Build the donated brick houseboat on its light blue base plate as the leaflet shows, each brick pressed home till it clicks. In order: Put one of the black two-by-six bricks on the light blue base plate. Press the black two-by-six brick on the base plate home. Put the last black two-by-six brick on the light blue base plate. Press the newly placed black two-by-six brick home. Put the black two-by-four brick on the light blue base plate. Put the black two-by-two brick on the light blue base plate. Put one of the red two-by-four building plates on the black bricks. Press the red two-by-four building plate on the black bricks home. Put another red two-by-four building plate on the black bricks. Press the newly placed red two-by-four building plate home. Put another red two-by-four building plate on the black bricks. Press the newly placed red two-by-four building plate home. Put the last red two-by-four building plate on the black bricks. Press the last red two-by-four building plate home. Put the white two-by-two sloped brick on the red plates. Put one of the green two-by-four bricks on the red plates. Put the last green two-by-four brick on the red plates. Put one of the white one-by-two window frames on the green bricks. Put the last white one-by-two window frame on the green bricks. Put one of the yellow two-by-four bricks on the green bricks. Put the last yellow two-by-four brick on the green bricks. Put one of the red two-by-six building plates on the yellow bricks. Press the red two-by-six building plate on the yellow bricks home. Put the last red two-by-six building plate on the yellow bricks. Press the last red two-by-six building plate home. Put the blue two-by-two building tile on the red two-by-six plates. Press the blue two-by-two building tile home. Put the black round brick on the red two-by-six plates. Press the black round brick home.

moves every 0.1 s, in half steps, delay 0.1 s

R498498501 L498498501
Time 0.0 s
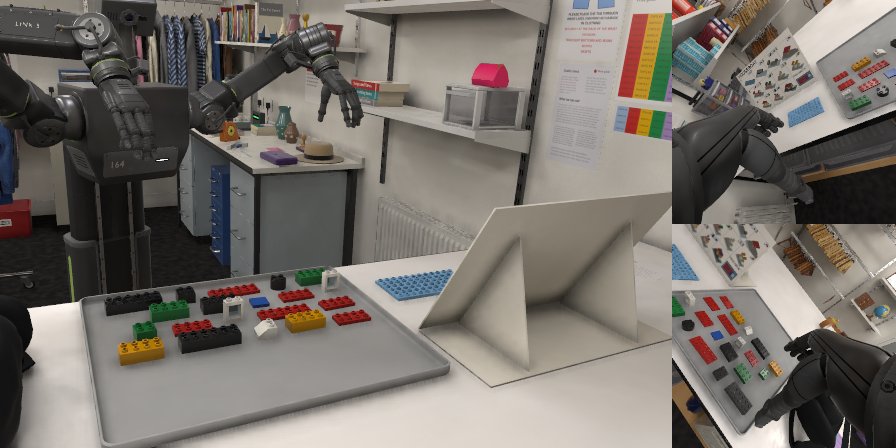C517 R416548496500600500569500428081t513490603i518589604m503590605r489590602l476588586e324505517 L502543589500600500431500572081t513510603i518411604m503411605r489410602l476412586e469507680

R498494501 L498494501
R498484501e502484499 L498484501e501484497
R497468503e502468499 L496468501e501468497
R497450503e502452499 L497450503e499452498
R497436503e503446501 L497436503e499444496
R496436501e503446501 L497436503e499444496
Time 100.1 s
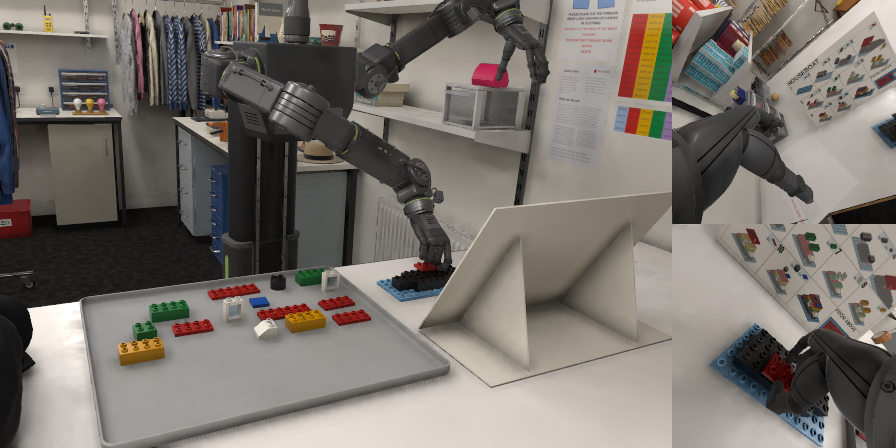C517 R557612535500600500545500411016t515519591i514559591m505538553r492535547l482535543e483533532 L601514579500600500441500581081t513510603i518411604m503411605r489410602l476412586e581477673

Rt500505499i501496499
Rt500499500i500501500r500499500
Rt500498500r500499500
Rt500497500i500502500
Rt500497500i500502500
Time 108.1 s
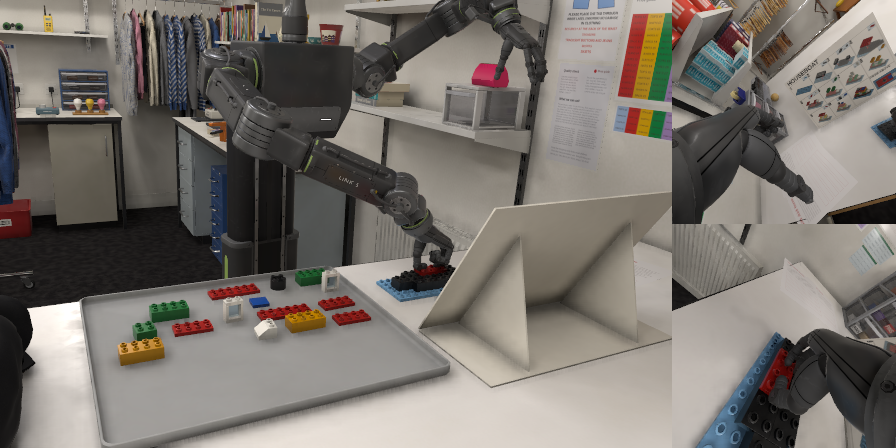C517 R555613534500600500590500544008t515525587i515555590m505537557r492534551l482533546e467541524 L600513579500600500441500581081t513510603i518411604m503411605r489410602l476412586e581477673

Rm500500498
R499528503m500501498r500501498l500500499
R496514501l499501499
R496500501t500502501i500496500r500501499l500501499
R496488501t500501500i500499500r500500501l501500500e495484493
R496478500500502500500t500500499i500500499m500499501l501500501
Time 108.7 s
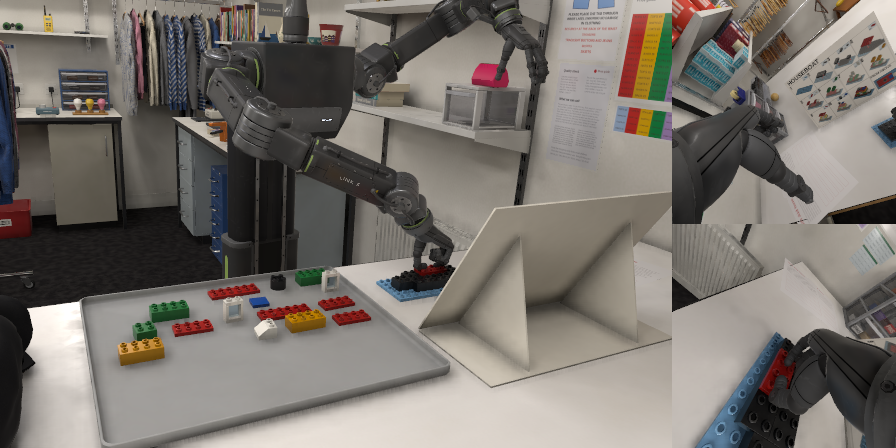C517 R555612534500600500590500544008t515525588i515555590m505537553r492535548l482535543e467541524 L601514579500600500441500581081t513510603i518411604m503411605r489410602l476412586e581477673

R490462495499510498500t500499499i500502499l500499501
R481454488499522498500t499495501i499504500m500499502r500499501
R468458473500534500500t499490503i499509501m500500505r499500503l500499501
R461470459500542500500t499491503i499507502m500500505
R455484449500546500500i499505501m500500505r500500502l500499504
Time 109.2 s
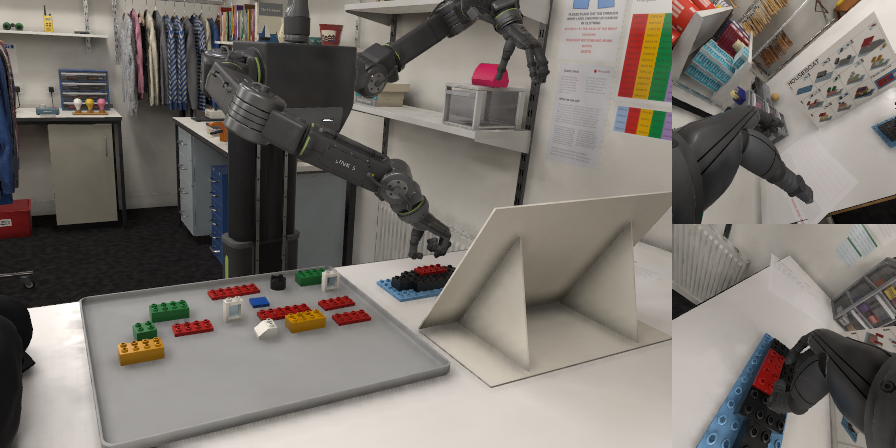C517 R552605531500600500595500531018t514519589i514561590m505536557r492534550l482534545e463533520 L601513579500600500441500581081t513510603i518411604m503411605r489410602l476412586e581477674

R451492446500548500500t500497501m500500504r500500502e466450483
R451496446501548502500i500501500
R450498448501548502500r500500502
R450500448500548500500l501500502
R450502448500548500500r500500502
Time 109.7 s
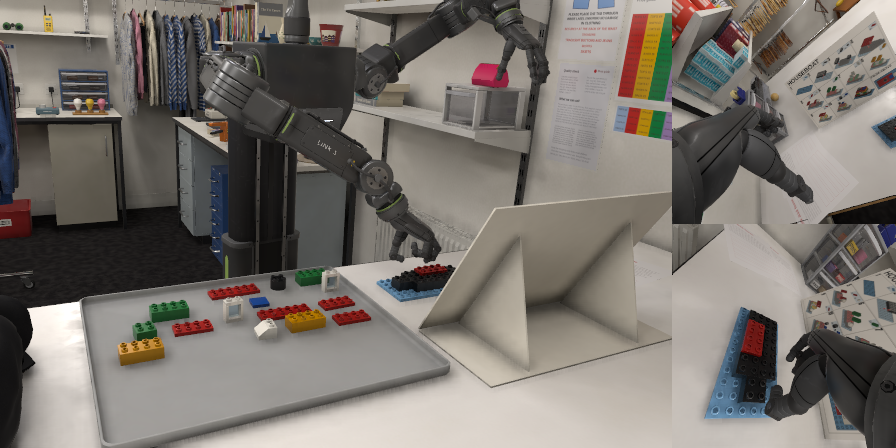C517 R543604519500600500600500497024t514514591i514564591m505536562r492534553l482533549e455523517 L601514579500600500441500581081t513510603i518411604m503411605r489410602l476412586e581478673

R450502446500548500500l500500501
R451504446500550500500
R451504446500550500500
R452502448500548500500
R450502448500548500500
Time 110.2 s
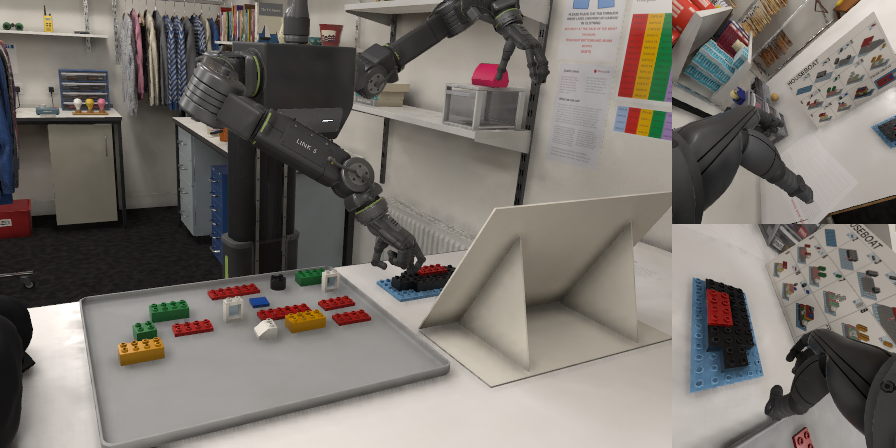C517 R533604507500600501592500462024t514514591i514564591m505536562r492534555l482533550e445525515 L601514579500600500441500581081t513510603i518411604m503411605r489410602l476412586e581478673

R452502448498548501500
R452504448498548501500e478508500
R452504448498548501500
R452508448500548500500
R452512448500548500500
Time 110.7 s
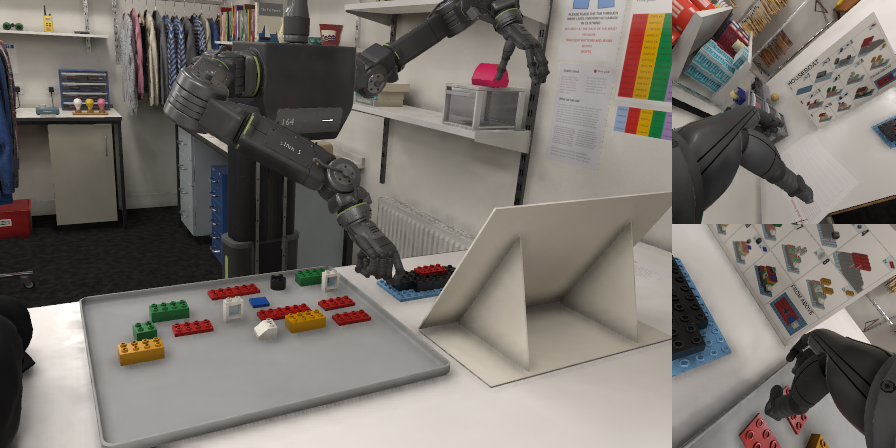C517 R523605496500600500573500432024t514514591i514564591m505536562r492534555l482533550e438528514 L601513579500600500441500581081t513510603i518411604m503411605r489410602l476412586e581477673

R455522451500548500500
R459528456498546501500
R469532469498538501500
R480530482498530501500
R492522495
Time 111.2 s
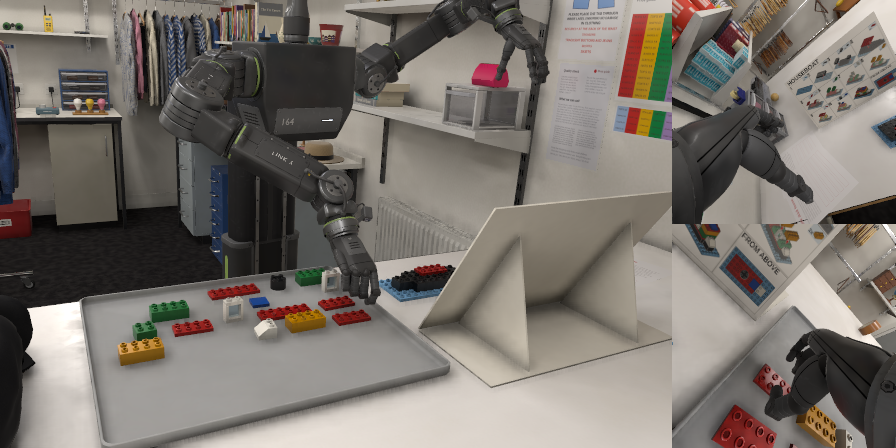C517 R515610486500600501548500412024t514514591i514564591m505536562r492534555l482533550e435532515 L601514579500600500441500581081t513510603i518411604m503411605r489410602l476412586e581477673

hold
R499502503500502500500
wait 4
R499500503
hold
R499500503
hold
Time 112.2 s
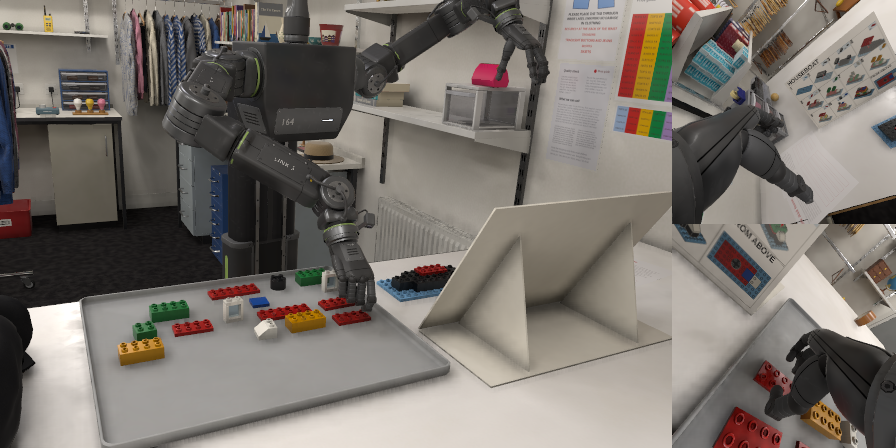C517 R515613486500600500543500410024t514514591i514564591m505536562r492534555l482533550e437534515 L601514579500600500441500581081t513510603i518411604m503411605r489410602l476412586e581477673

hold
R496510501500502500500
R493522503e507506502
R493532503
R494532502
R498528501
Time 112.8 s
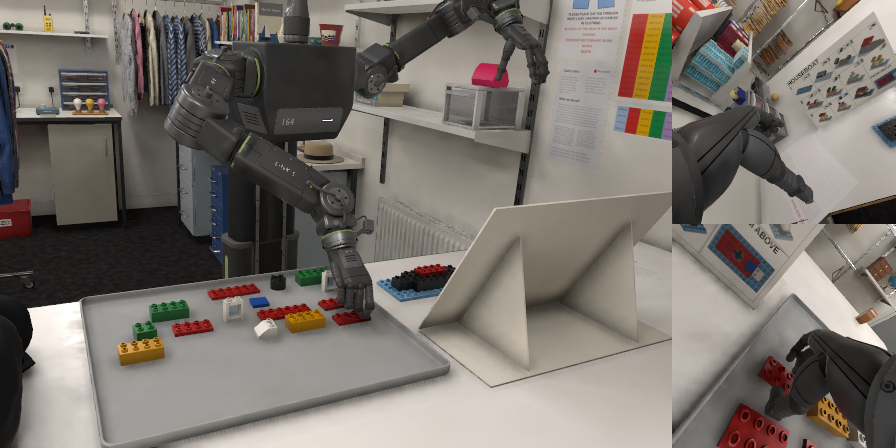C517 R514616486500600501542501409024t514514591i514564591m505536562r492534555l482533550e437535516 L601514579500600500441500581081t513510603i518411604m503411605r489410602l476412586e581477673

R499522503
hold
hold
hold
Rt500502500i500498501
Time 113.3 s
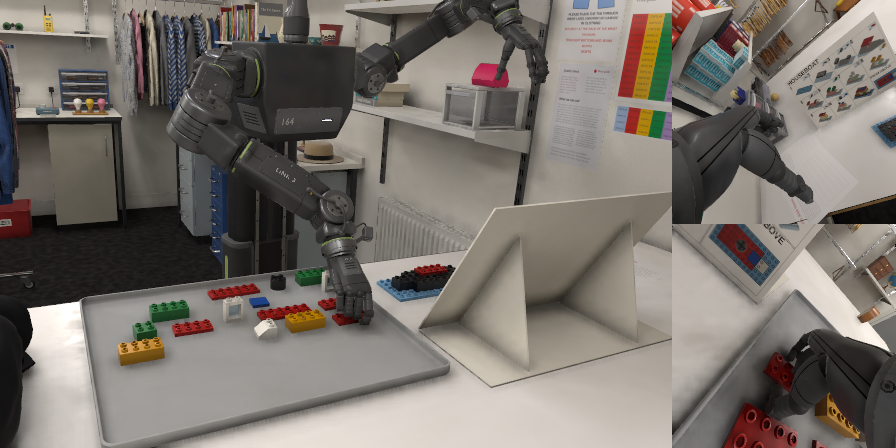C517 R514619486500600500542500409023t514515590i513565590m505536562r492534555l482533550e438538516 L601514579500600500441500581081t513510603i518411604m503411605r489410602l476412586e581477673

Rt500504500i500496501
hold
R497506503500500500500i500496501
R497506503t500502500i500496501
Ri500496501
Ri500499500
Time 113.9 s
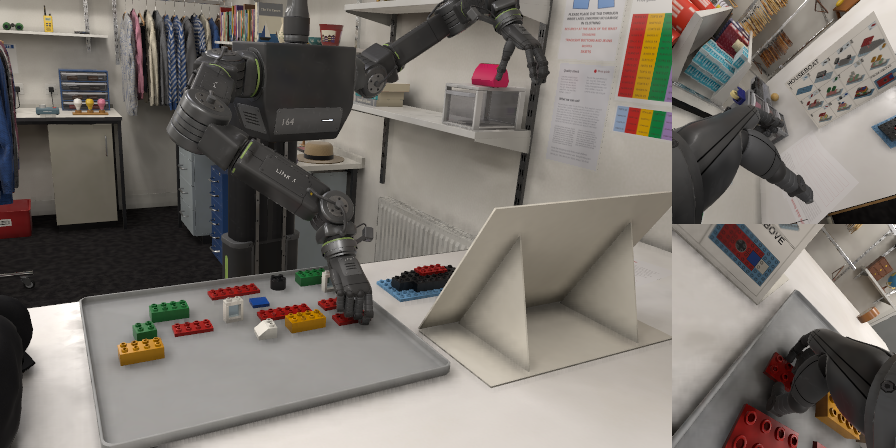C517 R514619486500600500542500409018t514518590i514561590m505536562r492534555l482533550e438538516 L601514579500600500441500581081t513510603i518411604m503411605r489410602l476412586e581477673

Rt501507498i501493498m500500498r500500499l501501498
Rt501513496i502487495m500500497r500500498
Rt501515496i502486495
Rt502516496i503485495m500500497r500500498l500500498
Rt502516495r500500498
Rt502517495i503484494m500500497r500500498l500500498
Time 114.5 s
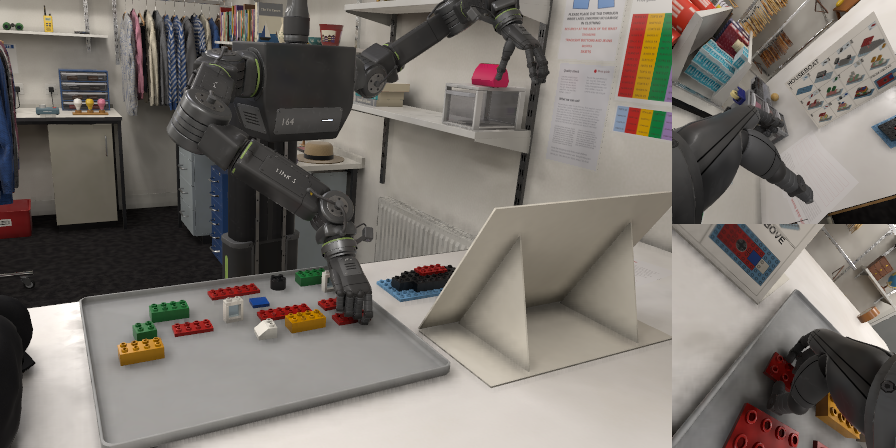C517 R514619486500600500542500409016t514519590i514559590m505536559r492534553l482533548e439538516 L601514579500600500441500581081t513510603i518411604m503411605r489410602l476412586e581477673

Rr500500498l500500498
hold
Rm500500498r500500498l500501498
R499504503
R499496503m500500498r500501498l500501498
R499484503
R498466501
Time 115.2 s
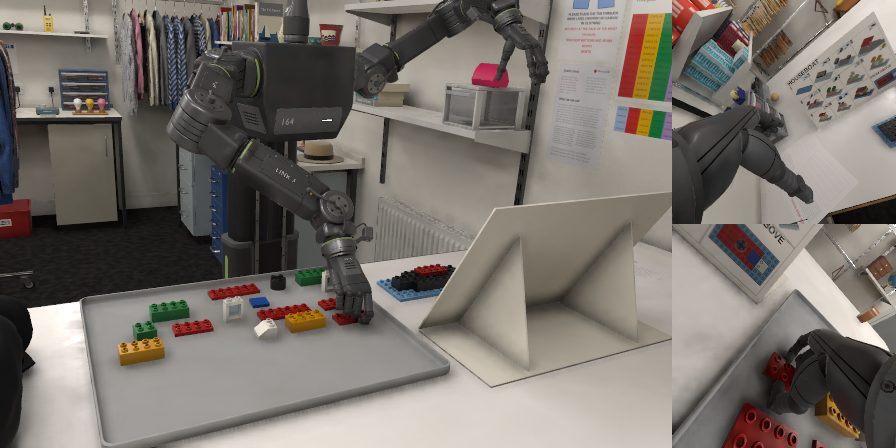C517 R514619486500600500542500409016t514520590i515559591m505536554r492534549l482534544e438538516 L601514579500600500441500581081t513510603i518411604m503411605r489410602l476412586e581477673

R501448502t502517493m500501499r500501499
R512434515
R528428530e515464494
R554438552e542470497
R575454568
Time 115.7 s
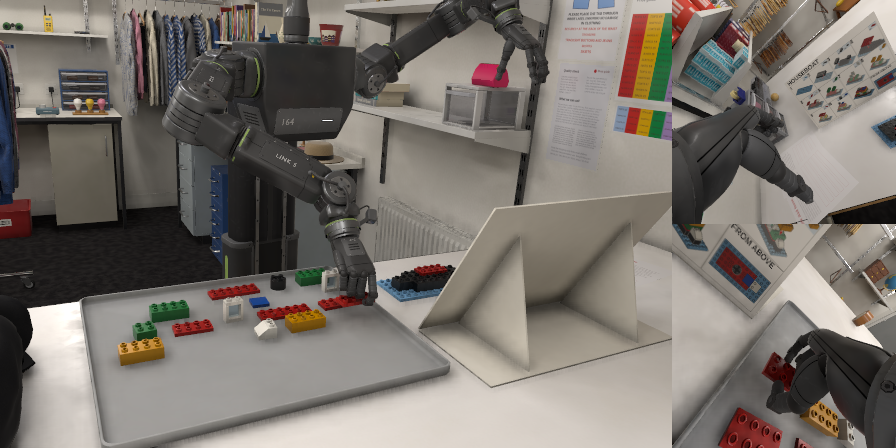C517 R516609488500600500542500409016t514520591i516559591m505537553r492536548l482535543e437533515 L601513579500600500441500581081t513510603i518411604m503411605r489410602l476412586e581477673

R589474582
R593484587500498500500
R594490588e598506521
R591490587
R593490587
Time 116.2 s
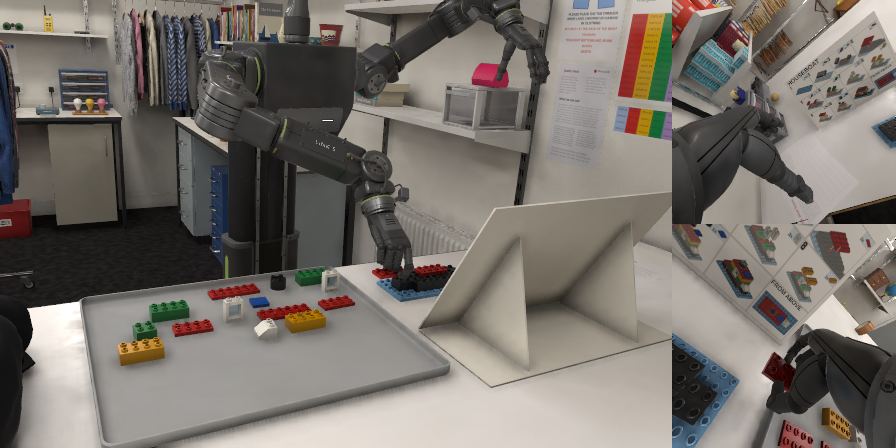C517 R534603504500600500542500409016t514520591i516559591m505537553r492536547l482535543e452532517 L601514579500600500441500581081t513510603i518411604m503411605r489410602l476412586e581477673

R590492585
R587498582
R578502575e586514546
R564514561500498500500e573514545
R548522546
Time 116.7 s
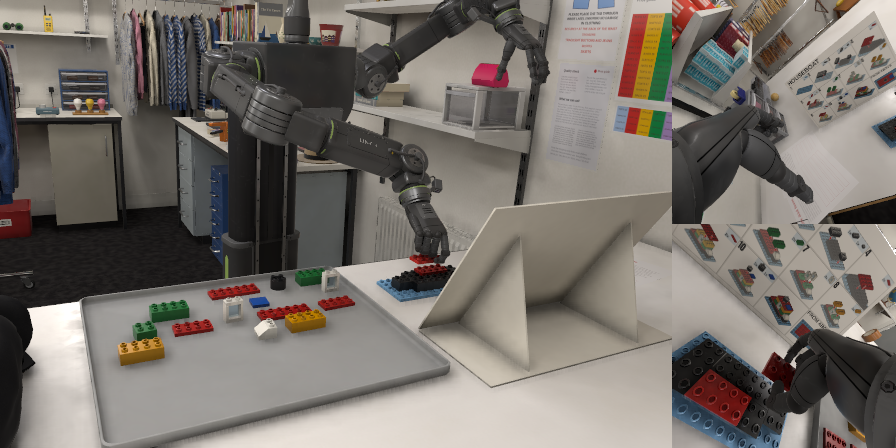C517 R553602521500600500542500409016t514520591i516559591m505537553r492536547l482535543e472534525 L601514579500600500441500581081t513510603i518411604m503411605r489410602l476412586e581477673

R528526528
R512526515
R502518506
hold
R496502501499500498500
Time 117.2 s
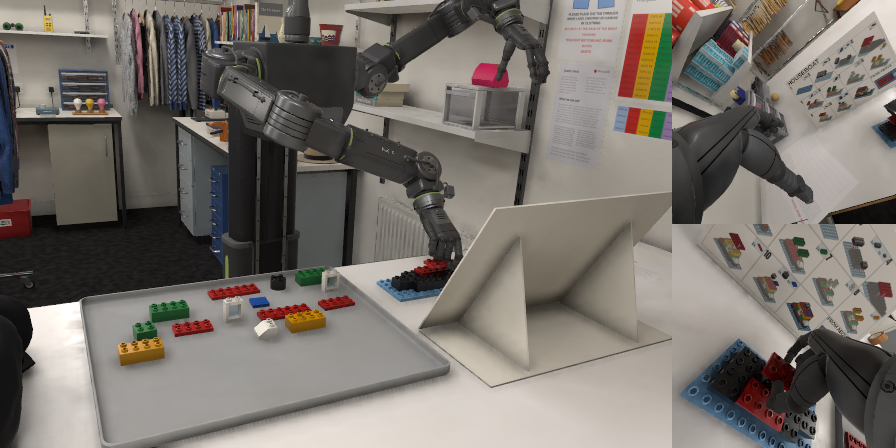C517 R560607528499600500543500410016t514520591i516559591m505537553r492536547l482535543e480538531 L601514579500600500441500581081t513510603i518411604m503411605r489410602l476412586e581477673

hold
hold
hold
R497498499
hold
hold
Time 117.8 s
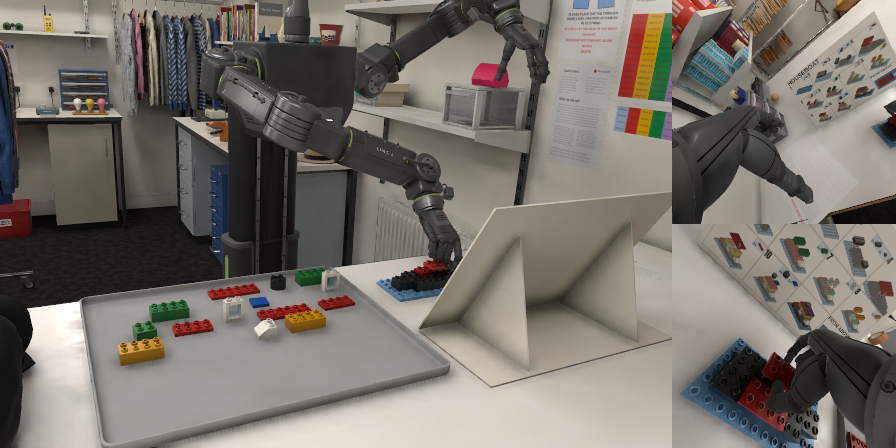C517 R560607528500600500543500410016t514520591i516559591m505537553r492536547l482535543e480538531 L601514579500600500441500581081t513510603i518411604m503411605r489410602l476412586e581477673

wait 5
R496498500
hold
hold
hold
R497502499510502505500
R499508496521504509500
R500514496526506512500
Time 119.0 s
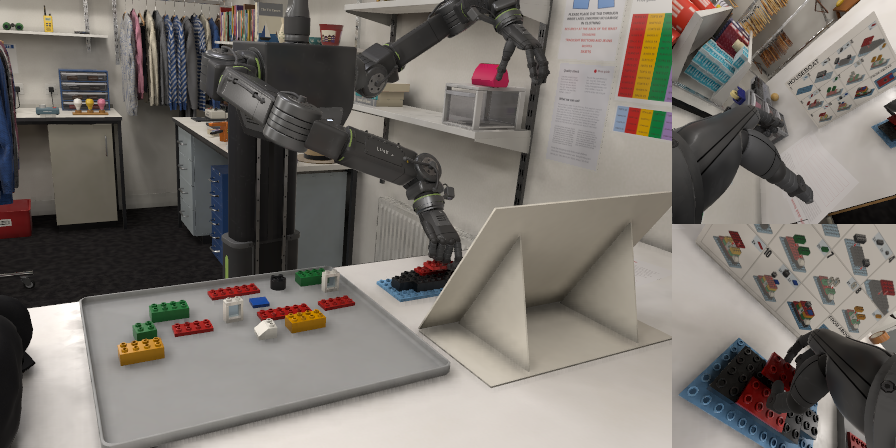C517 R560608527499600502543503410016t514520591i516559591m505537553r492536547l482535543e480538531 L601514579500600500441500581081t513510603i518411604m503411605r489410602l476412586e581477673

R500516496523504510500
R499516498515502507500
R498512501
R496508501
Rt502513495i501488495
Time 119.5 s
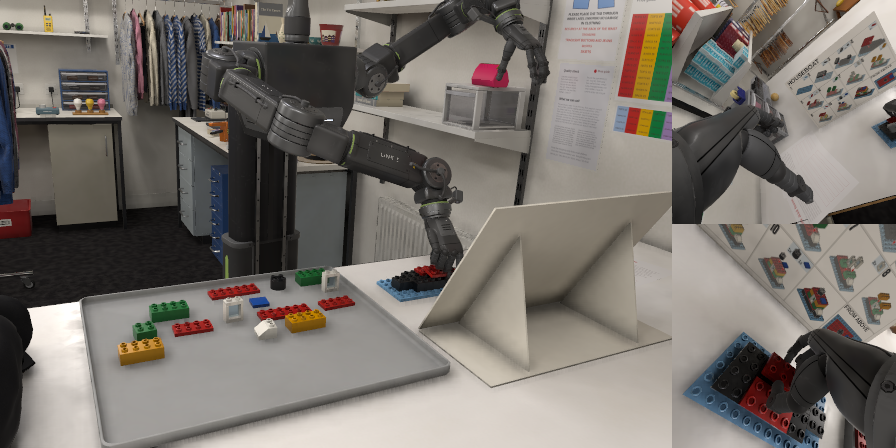C517 R561611527492599516540517410016t514520591i516559591m505537553r492536547l482535543e481540533 L601514579500600500441500581081t513510603i518411604m503411605r489410602l476412586e581477673

Rt501504499i500496499
Rt500499500i500501500
hold
Rt499498500i500502500
Rt499497500i500503500
